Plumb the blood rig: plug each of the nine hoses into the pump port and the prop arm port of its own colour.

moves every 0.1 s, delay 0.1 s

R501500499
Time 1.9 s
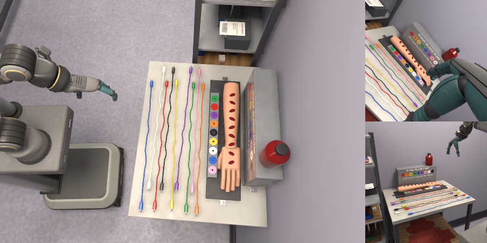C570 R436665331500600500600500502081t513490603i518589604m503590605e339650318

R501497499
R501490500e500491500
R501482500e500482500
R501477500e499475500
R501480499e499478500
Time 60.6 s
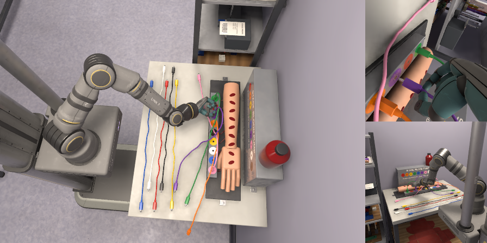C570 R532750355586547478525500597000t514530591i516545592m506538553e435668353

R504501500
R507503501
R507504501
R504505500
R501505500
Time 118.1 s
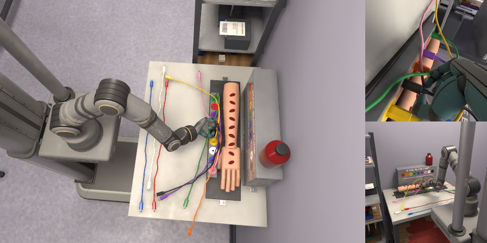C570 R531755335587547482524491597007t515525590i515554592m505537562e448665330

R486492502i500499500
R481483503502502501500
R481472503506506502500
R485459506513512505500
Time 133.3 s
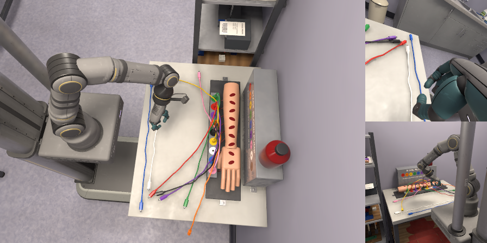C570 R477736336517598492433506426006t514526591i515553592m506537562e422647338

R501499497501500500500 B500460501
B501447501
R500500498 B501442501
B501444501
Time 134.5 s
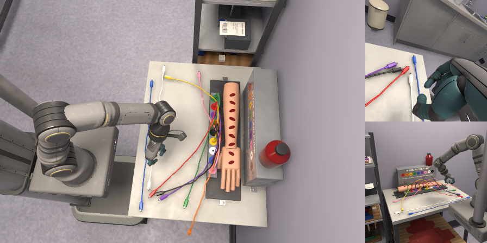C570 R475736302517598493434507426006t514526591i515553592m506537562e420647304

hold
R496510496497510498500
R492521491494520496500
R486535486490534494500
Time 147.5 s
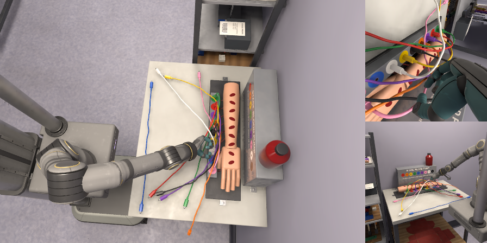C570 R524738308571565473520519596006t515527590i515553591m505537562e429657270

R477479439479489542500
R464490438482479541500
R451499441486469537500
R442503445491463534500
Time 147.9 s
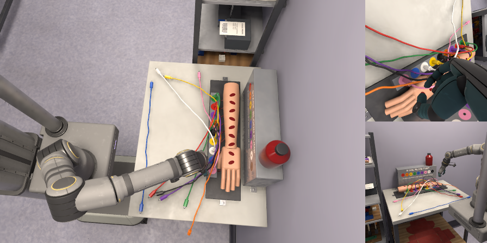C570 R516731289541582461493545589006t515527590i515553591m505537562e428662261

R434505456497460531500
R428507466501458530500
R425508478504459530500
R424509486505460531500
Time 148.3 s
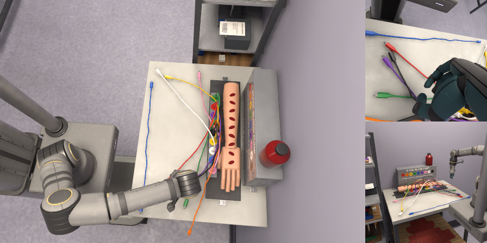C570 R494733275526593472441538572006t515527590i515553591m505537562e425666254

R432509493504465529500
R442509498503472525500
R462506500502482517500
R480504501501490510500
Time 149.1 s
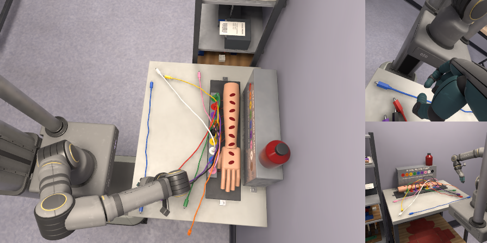C570 R468736273500598483408507539006t515527590i515553591m505537562e422666252

hold
hold
R500501500
hold
R500501500
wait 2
R501500500 B500504500
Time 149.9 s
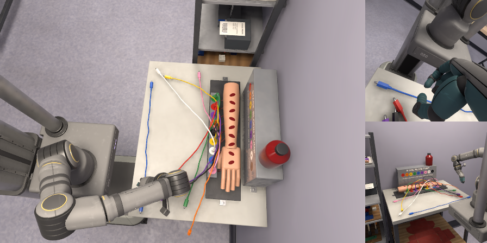C570 R468736273500599483408507539006t515527590i515553591m505537562e422667252

B499514499
B499526497
B499531496
B499523497
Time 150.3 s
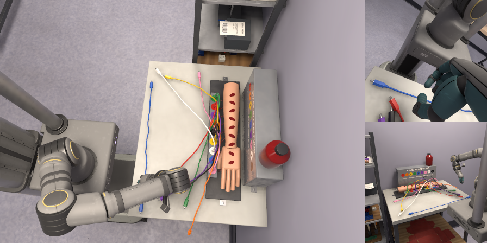C570 R468736277500599483408507539006t515527590i515553591m505537562e422667256

hold
hold
hold
hold
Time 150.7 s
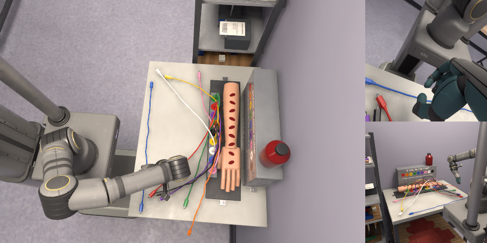C570 R468736283500599483408507540006t515527590i515553591m505537562e422667262

hold
hold
hold
R496509495497497501500
R491520490493493502500
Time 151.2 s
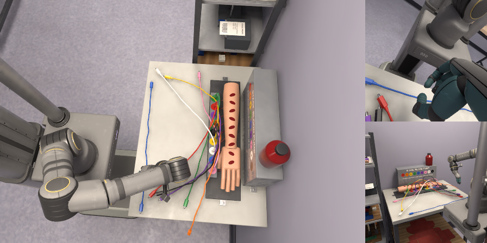C570 R468736283500599483409507540006t515527590i515553591m505537562e422667262

R484535484488489503500
R479544479485486503500
R476550477483484502500
R476551476483484502500e510509498
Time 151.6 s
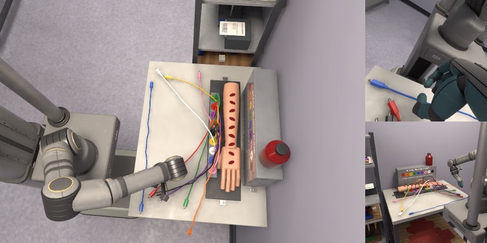C570 R464746278499596472405508530006t515527590i515553591m505537562e423667262

R479545479484485501500e511510498
R483536483487488500500
R489522489492492500500
R494511495
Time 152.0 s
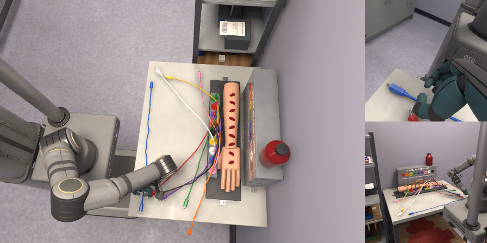C570 R457761270504589455401510511006t515527590i515553591m505537562e427671261

hold
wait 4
R501499499
hold
hold
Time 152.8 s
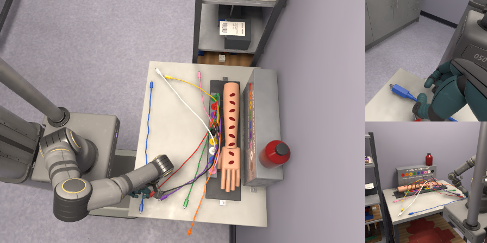C570 R455764269505588453401510508006t515527590i515553591m505537562e428671261

hold
R501508495499501500500
R501516491499503500500
R502520489
R502518490500503500500
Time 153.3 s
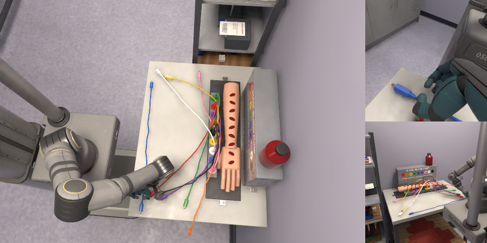C570 R455765268505588452401510508006t515527590i515553591m505537562e428673261

R501514492
R501511494
R500507495
hold
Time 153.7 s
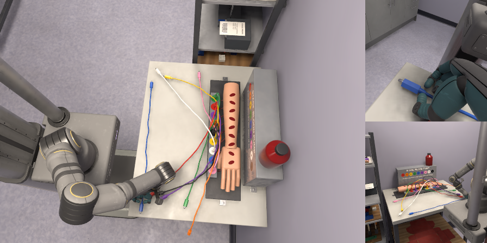C570 R456771265503588452401510511006t515527590i515553591m505537562e430676259

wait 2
Rt500501500i500499501
R501501500t500504500i500497501
Ri500497501
R501501500i500496501
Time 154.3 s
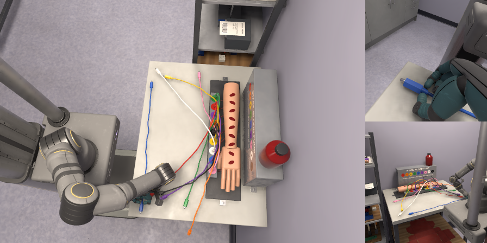C570 R456772264503588452401510511004t515528590i515551591m505537562e430676259

Rt500503500i500496501
Rt500499500i500501501
Rt500503498i500498499m500500499
Rt501507496i501495497m500500497
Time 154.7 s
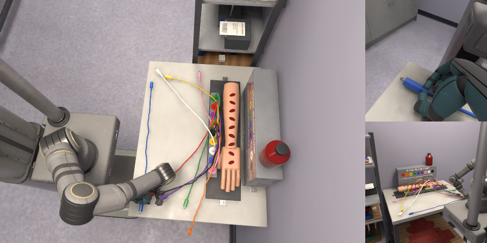C570 R456772264504588452401510511000t515530591i516548591m505537562e430676259

R500498500500500499500t501510494i501492495
R500484500502500497500t501510495i501491496m500500497
R502467500504501495500t501506497i501494498m500500497e476477501
R509451501507504490500t501503499i501497499e465468503
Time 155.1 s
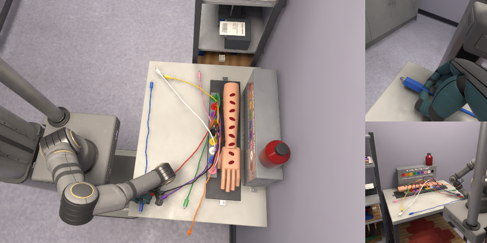C570 R456771264504588452401511511000t515532589i516547590m505537559e429676259

R519443503510509486500i501497499m500500497e461468505
R533439507513517479500t501505498i501495498e463471507
R546439512515525474500t501507497i501494497m500500498e468479506
R556443520515532469500t501508496i501493496m500500498e477485505
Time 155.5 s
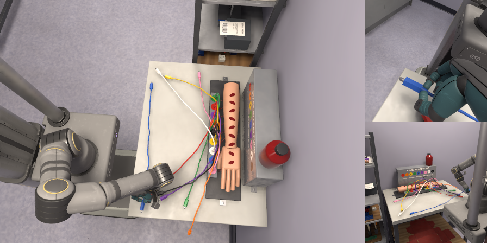C570 R461754265514591460405524521000t515531590i516547591m505537556e417665261

R561451528515538466500t501509496i501492496m500500498
R562462539517540464500t501510495i501491495
R560472547521540463500m500501498e487503493
R554484552527536462500i502491495e483515480
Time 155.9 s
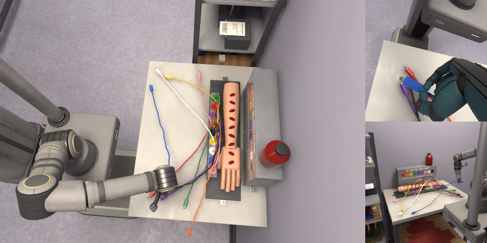C570 R481737274533588466435547559000t515532590i516546591m505537554e411661263

R548492552533532461500e479527470
R542499548536528458500
R540503543536525457500
R540509539533524457500
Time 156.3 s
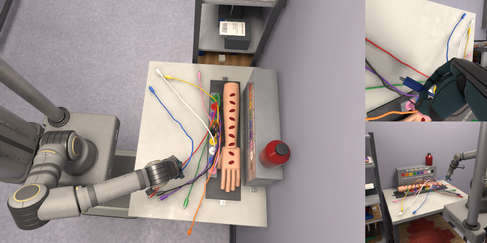C570 R498732291558577475485540590000t515532590i516546591m505538552e405666256

R540515534529522460500
R538523524520516470500
R534530512512510481500
R531531503505505491500
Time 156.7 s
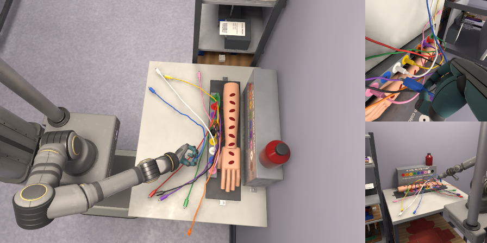C570 R513736302582553479521507598000t515532590i516546591m505538552e410665258

R528530499
R519520500
R510511500
Rt501509496i501492496
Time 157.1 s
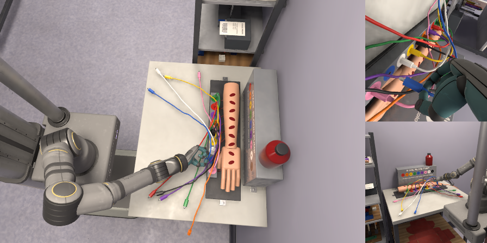C570 R522745303585547478525500597000t515532590i516546591m505538552e423671259

Rt501505498i501495498
Ri501496498
hold
hold
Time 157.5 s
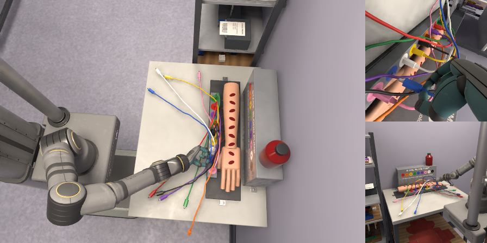C570 R523746303585547478525501597000t515531590i516546591m505538552e424671259

R503504498e501508494
R505508497e504512493
R509511497e508515494
R511511499e510512498
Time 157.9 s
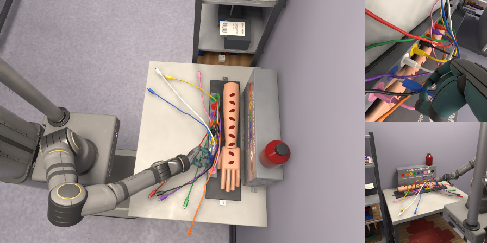C570 R524747302585547477525501597000t515531590i516547591m505538552e424673258

R512509502e512510501
R511507505e513507504
R508504509e512502507
R504502511e510498509
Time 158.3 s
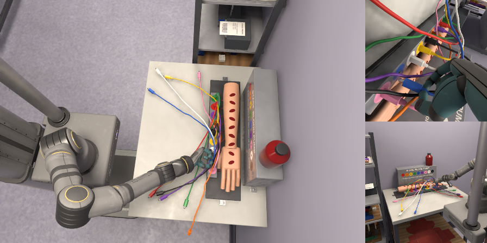C570 R527750302585547478525501597000t515531590i516547591m505538552e428677258

R502500509e507497507
R501500505e504498504
Re502499502
hold
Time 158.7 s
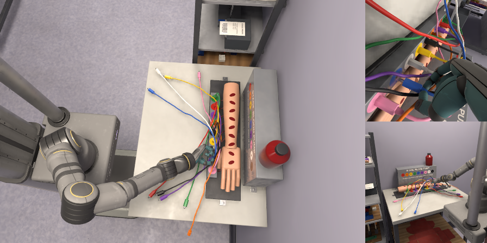C570 R528750305585547477525501597000t515531590i516547591m505538552e431676260

hold
hold
hold
R500500499505500499500
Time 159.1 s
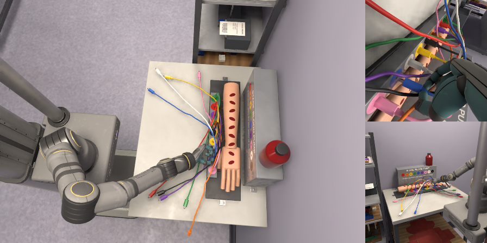C570 R528751306585547478525501597000t515531590i516547591m505538552e431676260

R501501497509499498500
R501502497509499498500
R501503497506500498500
R500504500
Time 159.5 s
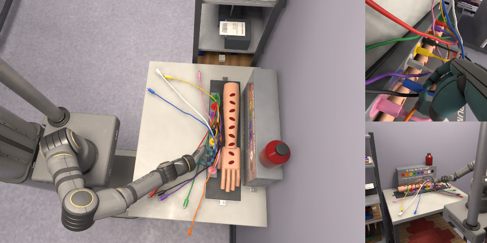C570 R529751305586547482524492597000t515531590i516547591m505538552e429681256

R500505501
R500505501
R500504501
R500504501i501495497
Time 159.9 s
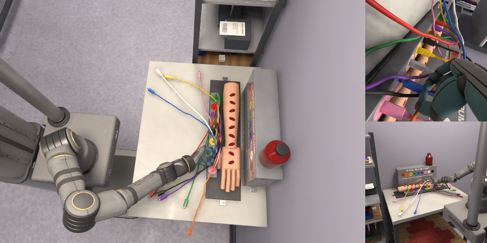C570 R529752305587546482525491596000t514532590i516547591m505538552e429684255

Rt502507497i501494497
Rt502508496i501492496
Rt502509496
Rt503510495i502491495
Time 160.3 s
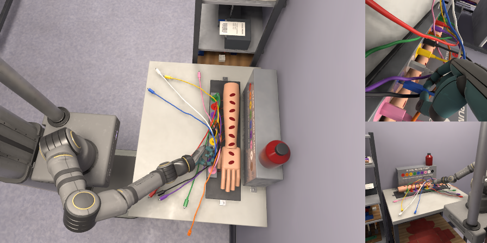C570 R529753306587546482525491596000t513532590i516547591m505538552e430684255

Rt503511494i502490494
R500501499
R500498498
R500496498
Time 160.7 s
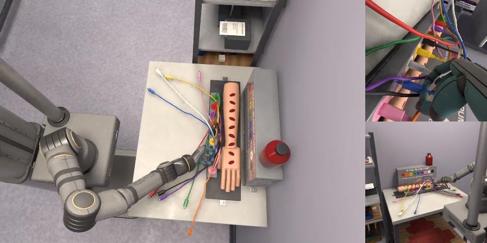C570 R529752306587546482525491596000t514532590i517547591m505538552e430684255

R500496499
Rt502508495i500491495
Rt502505497i499494497
Rt502504498i499496498
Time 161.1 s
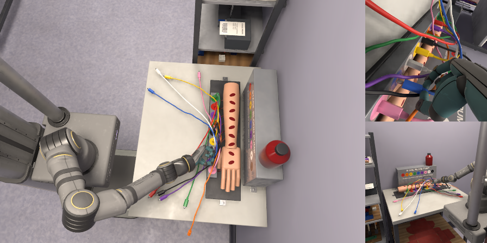C570 R529751305587547482525491596000t514532590i517546591m505538552e429683255

hold
hold
hold
hold
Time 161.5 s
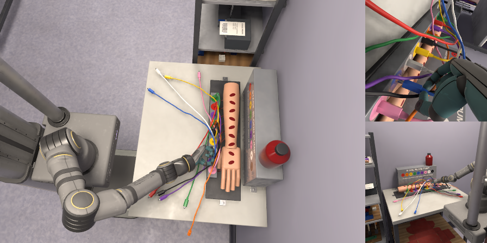C570 R529751305587547482525491596000t514531590i516546591m505538552e429683255

hold
R500503500
R500506500
R501507500
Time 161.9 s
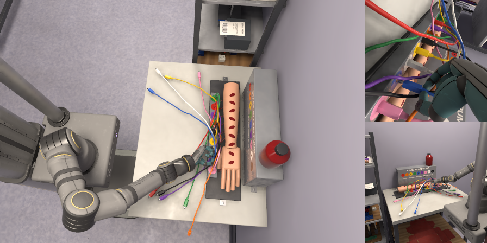C570 R529752305587547482525491596000t514531591i516546591m505538552e429683255

R501505499
Rt502506497i501495498
Rt502507497i501494497
Rt502508496i501493496
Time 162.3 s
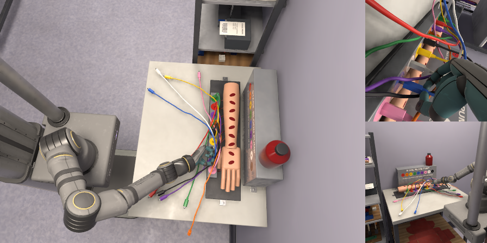C570 R529753306587546482525491596000t513532590i516547591m505538552e430684255

Rt503509496i502492496
Rt503510495i502491495
Rt503511494i502490494
hold
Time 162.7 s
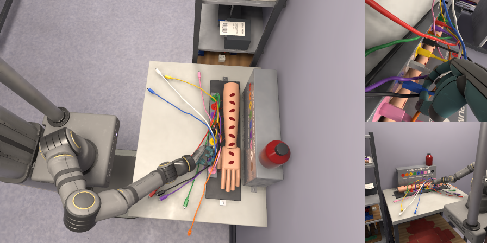C570 R529752306587546482525491596000t514532590i518547591m505538552e430684255

hold
hold
R500505498t504516490i503484490m500500501
R500508497t506523482i505478482
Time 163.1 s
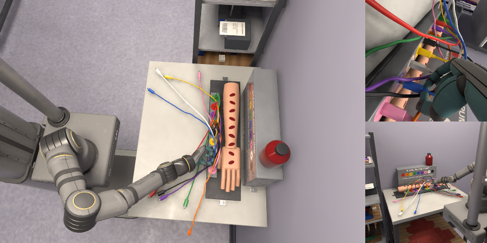C570 R529753306587546482525491596000t513532590i516547591m505538552e430684255

R500510496
R499512495t506524481
R499515495
R498517494i506477482m500500499
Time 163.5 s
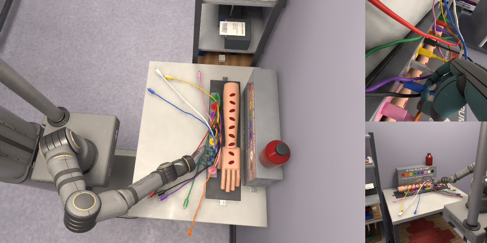C570 R529753305587545482525490596000t512534590i516547591m505538553e430685254

hold
hold
R499507497
R499505498
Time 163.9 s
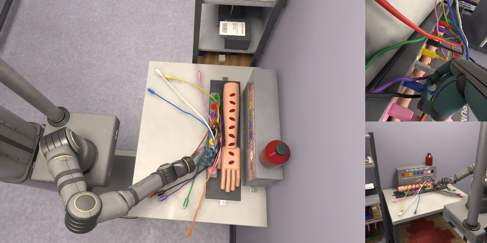C570 R529755305587546482525490596000t512534590i515548591m505538552e430687254

R500502499
R500500500t507523481i506476480
hold
hold
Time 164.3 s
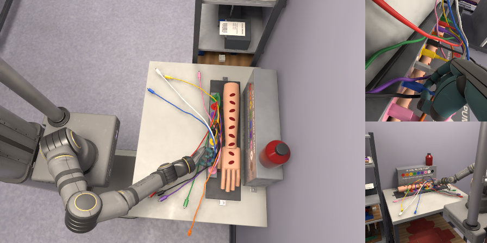C570 R529755305587547482525490596000t513534590i515547592m505538552e430686254

hold
Ri506476481
Rt505517487i504482487m500500502
Rt503504496i501494496m500498506
Rt502494500i500504499m500499506
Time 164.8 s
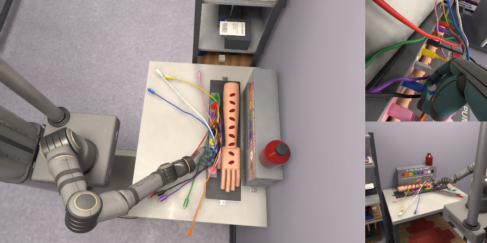C570 R529755305587546482525491596000t513534590i515547592m505538553e430685254

Rt502492501i499506500
Rt501492500i499506500m500500503
Rt501494501m500500502
Rt500499500i500501500m500500502
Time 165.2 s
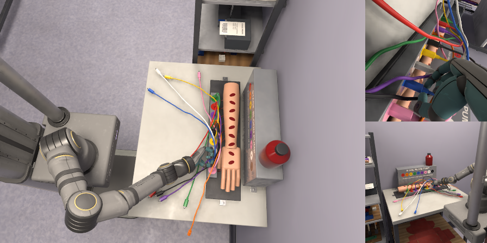C570 R529755305587547482525491596004t515527590i515552591m505536559e430685254

R499498501m500500502
R491494502
R483487505499499501500i500499500m500500502
R482476510497497505500
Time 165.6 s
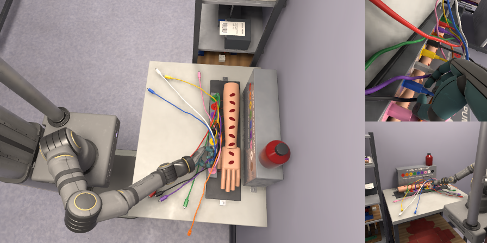C570 R528754305587547482525491596006t515526590i515553591m505536561e430685255

R487465517493494511500
R497453529487489520500
R503447539480484528500
R506453547474478533500
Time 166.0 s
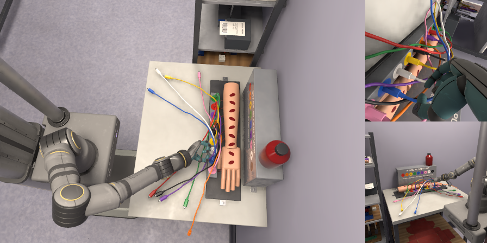C570 R523745310582554484520500598006t515526590i515553591m505536562e426672260

R504467551471472535500
R499481551470465532500
R494491550471459529500
R487495547473453523500
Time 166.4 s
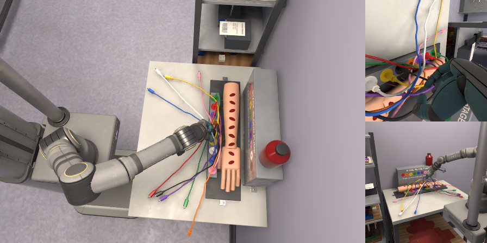C570 R525733326562577484485531594006t515526590i515553591m505536562e436668272

R483497544476450519500
R479497541480447515500
R477499537482446513500
R476502534484445510500
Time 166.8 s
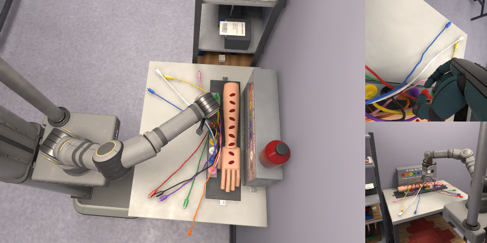C570 R520732342550586492432544559006t515526590i515553591m505536562e451676289

R475505532484444508500
R475506530485444506500
R475507529485443505500
R475507527486443503500
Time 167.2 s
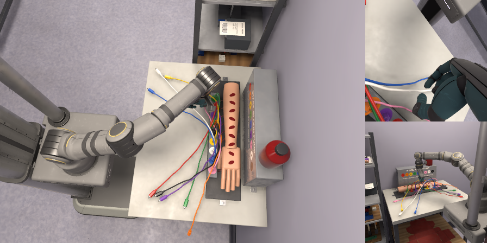C570 R511733354541591505409541498006t515526590i515553591m505536562e456680305

R476507526486443502500
R476507525487443499500
R477507525488443498500
R477507524489443496500
